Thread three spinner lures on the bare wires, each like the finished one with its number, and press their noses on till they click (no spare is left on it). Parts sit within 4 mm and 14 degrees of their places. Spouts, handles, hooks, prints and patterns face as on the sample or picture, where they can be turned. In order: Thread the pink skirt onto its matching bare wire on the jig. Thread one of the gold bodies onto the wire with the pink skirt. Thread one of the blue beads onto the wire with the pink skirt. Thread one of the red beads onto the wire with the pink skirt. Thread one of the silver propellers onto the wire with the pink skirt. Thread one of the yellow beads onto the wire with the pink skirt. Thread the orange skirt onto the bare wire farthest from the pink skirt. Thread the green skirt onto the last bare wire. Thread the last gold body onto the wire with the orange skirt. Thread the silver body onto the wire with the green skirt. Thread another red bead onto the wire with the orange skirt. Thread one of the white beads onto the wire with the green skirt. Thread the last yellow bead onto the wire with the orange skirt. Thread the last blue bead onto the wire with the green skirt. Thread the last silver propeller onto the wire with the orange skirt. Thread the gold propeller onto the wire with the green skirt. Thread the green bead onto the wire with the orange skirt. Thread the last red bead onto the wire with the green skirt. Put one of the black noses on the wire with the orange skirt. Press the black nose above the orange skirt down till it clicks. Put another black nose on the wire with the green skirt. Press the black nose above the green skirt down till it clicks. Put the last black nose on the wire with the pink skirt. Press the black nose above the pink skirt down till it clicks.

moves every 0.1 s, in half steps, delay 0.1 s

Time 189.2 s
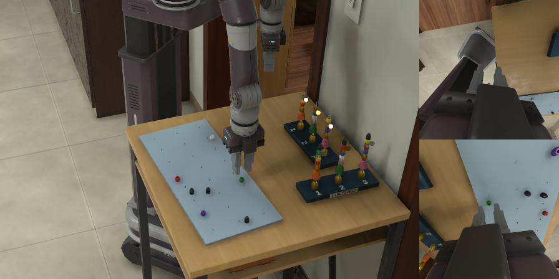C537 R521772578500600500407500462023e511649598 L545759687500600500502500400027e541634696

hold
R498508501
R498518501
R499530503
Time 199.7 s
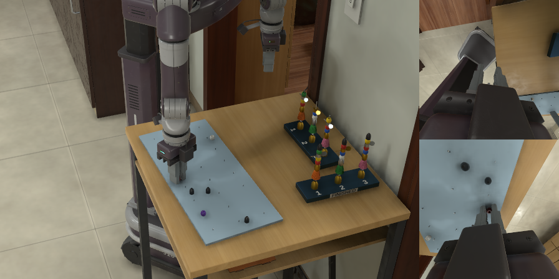C537 R479780579500600500431500428013e479655592 L545759687500600500502500400027e541634696

R499498503500500500500
hold
hold
R501482502
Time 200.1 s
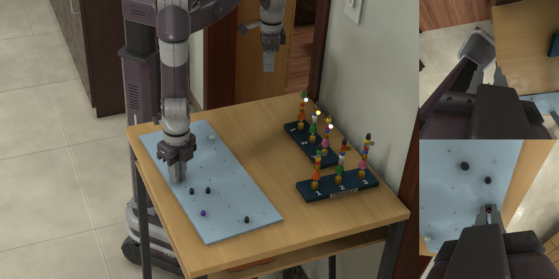C537 R479780579500600500431500428013e479655592 L545759687500600500502500400027e541634696

R509462504
R530442514
R554434527500498500500
R576442535500494500500
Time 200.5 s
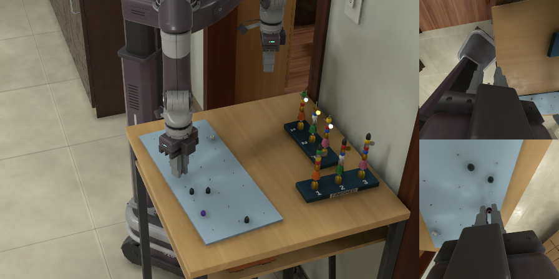C537 R483772581500600500431500428013e484645596 L545759687500600500502500400027e541634696

R592456541502490499500
R599464544502488499500
R599466546502488499500
R599468544500486500500
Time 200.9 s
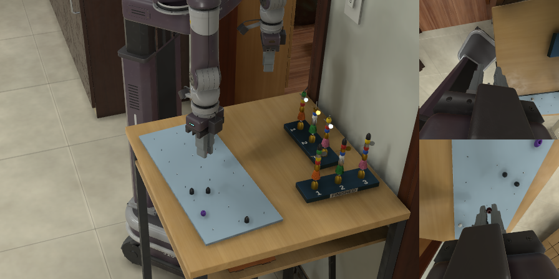C537 R499764588500600500435500424013e495638601 L545759687500600500502500400027e541634696

R599468546500486500500
R600466548502486499500
R600466548502486499500
R599466546501486497500
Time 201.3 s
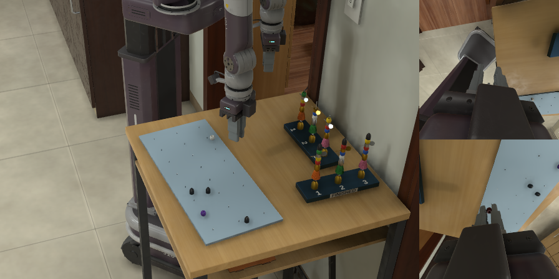C537 R519757597499600500443499418013e511633611 L545759687500600500502500400027e541634696

R599468546501486497500
R599468546502486499500
R599468546502488499500
R599466546502488499500
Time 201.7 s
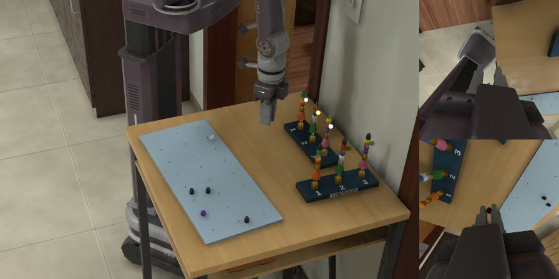C537 R540750606499600500451499413013e522628622 L545759687500600500502500400027e541634696

R599468546502486499500
R598468547501488497500
R591470543499492498500
R571476534
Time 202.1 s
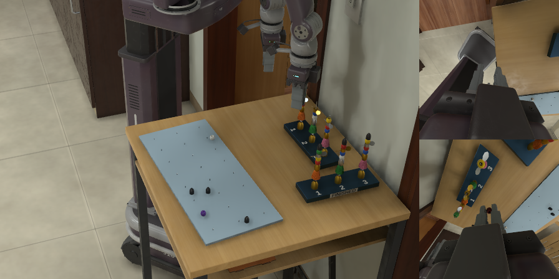C537 R560744615500600500459500409013e531627632 L545759687500600500502500400027e541634696

R548484523502498499500
R522492513
hold
hold
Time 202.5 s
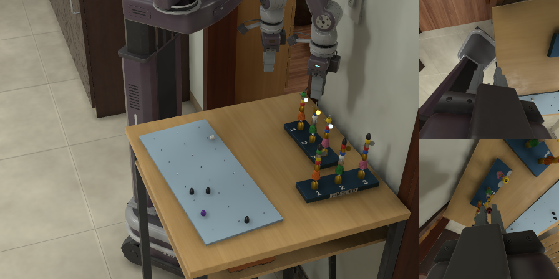C537 R571740619500600500461500408013e535627636 L545759687500600500502500400027e541634696

hold
hold
hold
R501508502
R500518500
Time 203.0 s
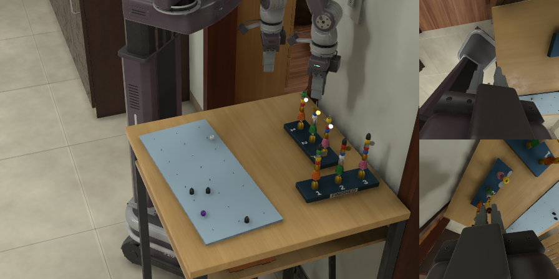C537 R571740619500600500461500408013e535627636 L545759687500600500502500400027e541634696

R500522500
R498520501
R497522504
R499524503
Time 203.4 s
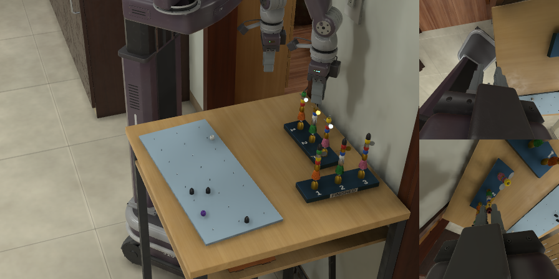C537 R572745619500600500461500408013e536631636 L545759687500600500502500400027e541634696

R499522503
R498518501499500498513
R498510501
hold
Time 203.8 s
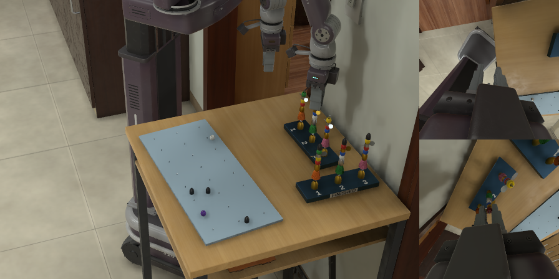C537 R572750619500600500461500408026e538634635 L545759687500600500502500400027e541634696

R499498503
hold
hold
hold
R498482501
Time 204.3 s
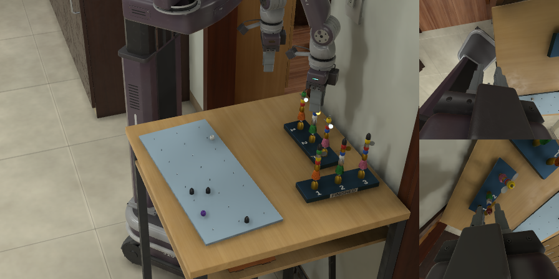C537 R572750619500600500461500408026e538635635 L545759687500600500502500400027e541634696

R495466498
R484450490
R468446480
R446466464
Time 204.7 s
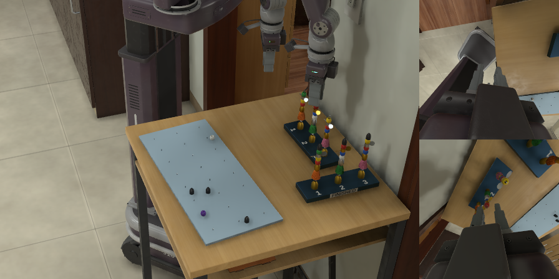C537 R568741617501600500461500408026e533627635 L545759687500600500502500400027e541634696

R428498451
R419520442
R417528441499500503500
R415532442
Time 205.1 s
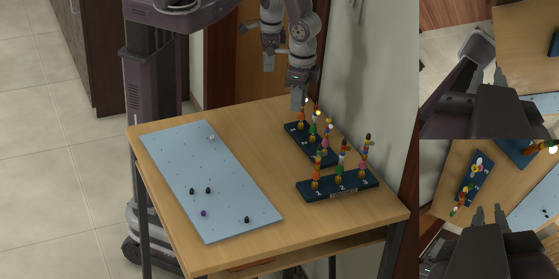C537 R555743607501600501461501408026e528626629 L545759687500600500502500400027e541634696

R415532442498500501496
R413532443
R414532440
R414532440498498501500
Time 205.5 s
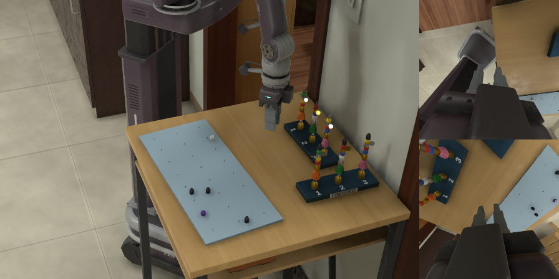C537 R537750595500600501461501408022e520629617 L545759687500600500502500400027e541634696

R415532442
R415532442
R415532442
R413534443
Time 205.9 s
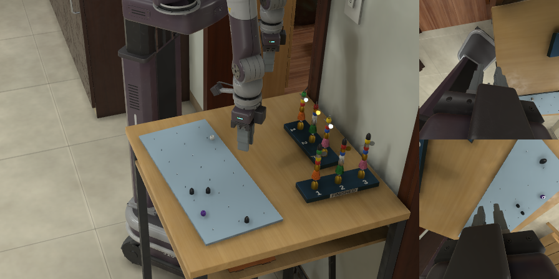C537 R518758581501600501462501408022e506636604 L545759687500600500502500400027e541634696

R416534444
R421540446
R431548452
R452546468
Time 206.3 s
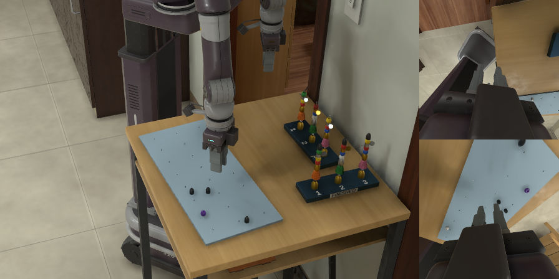C537 R503765571501600501462501408022e497643597 L545759687500600500502500400027e541634696

R475536486
R492520497
hold
hold
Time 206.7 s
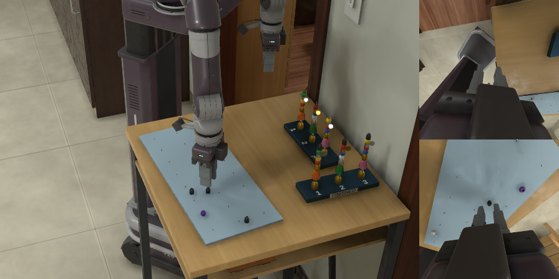C537 R499772568500600500462500408022e493650593 L545759687500600500502500400027e541634696

R498496501
hold
hold
hold
hold
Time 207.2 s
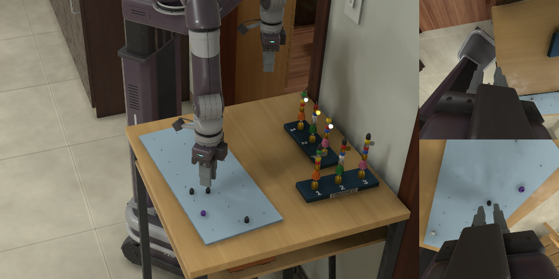C537 R498772567500600500462500408022e493650593 L545759687500600500502500400027e541634696

R498496501
hold
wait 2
R499508503
R500520504
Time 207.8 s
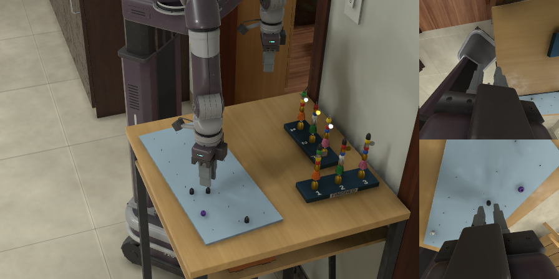C537 R498772567500600500462500408022e493651593 L545759687500600500502500400027e541634696

R499530503
R499534503
R499528503
R499518503
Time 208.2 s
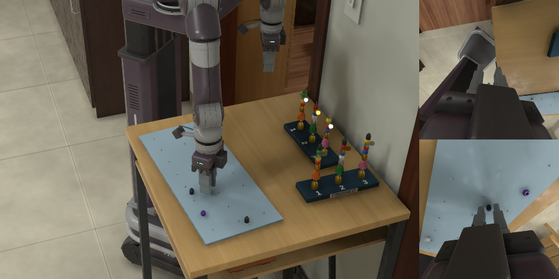C537 R498779567500600500462500408022e493656592 L545759687500600500502500400027e541634696

R501506502
hold
R499498503
R499498503500500500487
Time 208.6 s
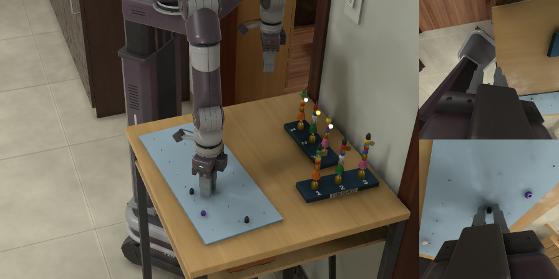C537 R499780567500600500462500408022e493658591 L545759687500600500502500400027e541634696

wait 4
R499498503500500500497
hold
hold
R499482503
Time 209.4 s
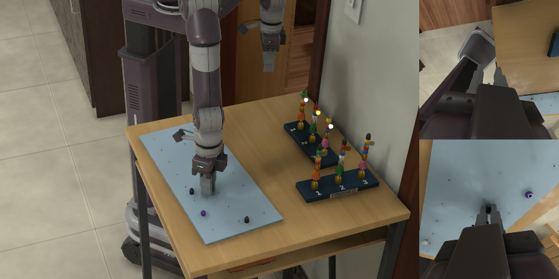C537 R499780567500600500462500408011e493659591 L545759687500600500502500400027e541634696

R504464507
R520444521
R536434540500498500500
R553440556500496500500
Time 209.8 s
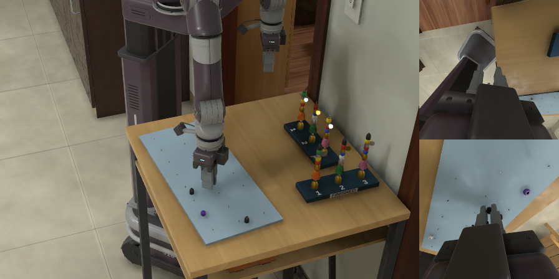C537 R500774569500600500462500408011e494652593 L545759687500600500502500400027e541634696

R566452568500494500500
R571462574500492500500
R572466576502490499500
R572466576502490499500
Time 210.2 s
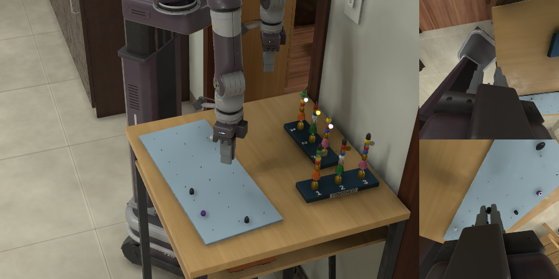C537 R513764582500600499466499406011e505640602 L545759687500600500502500400027e541634696

R572466576502490499500
R572466576502490499500
R570466577502490499500
R572466576502490499500
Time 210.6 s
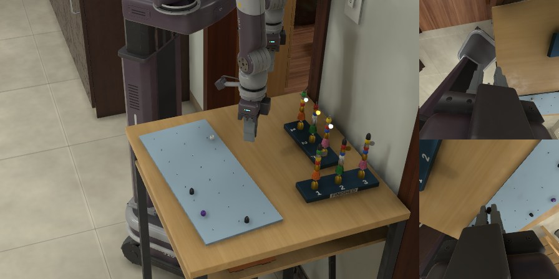C537 R528757597500600499472499404011e516633613 L545759687500600500502500400027e541634696

R573466578502490499500
R573466578502490499500
R571466578502492499500
R572466576502492499500
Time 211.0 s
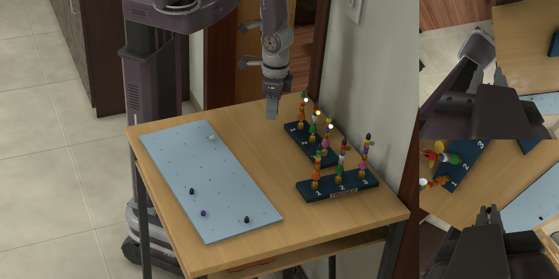C537 R544749614500600499480499402011e526626630 L545759687500600500502500400027e541634696

R572466576502490499500
R571466574502492499500
R566468572502494499500
R550476555
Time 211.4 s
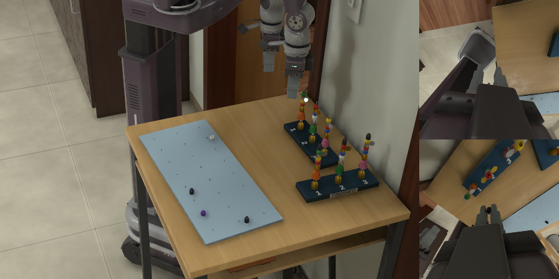C537 R557743627500600499485499401011e530624639 L545759687500600500502500400027e541634696

R534484537
R516492519
hold
hold
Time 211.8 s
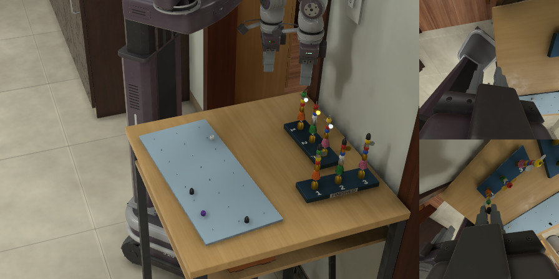C537 R565740635500600500486500401011e533623645 L545759687500600500502500400027e541634696

hold
R499508503
R499518503
R498524501
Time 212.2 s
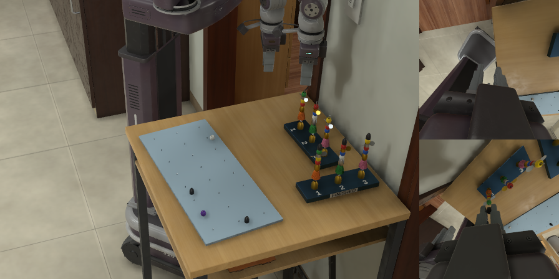C537 R565740635500600500486500401011e533623645 L545759687500600500502500400027e541634696

R498522501
R498518501
R498514501500500500511
hold
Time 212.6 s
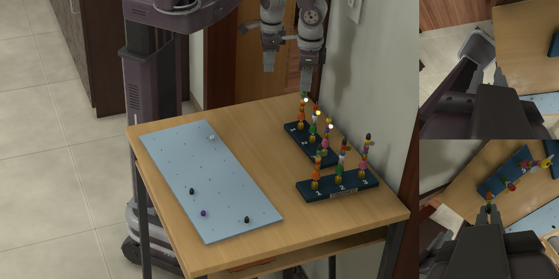C537 R565746635500600500486500401011e536627644 L545759687500600500502500400027e541634696

hold
hold
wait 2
R499490503
R499480503
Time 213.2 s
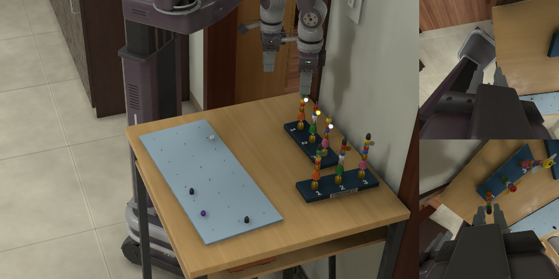C537 R565746635500600500486500401022e536627644 L545759687500600500502500400027e541634696

R499476503
R496478502500500500478
hold
R498496501
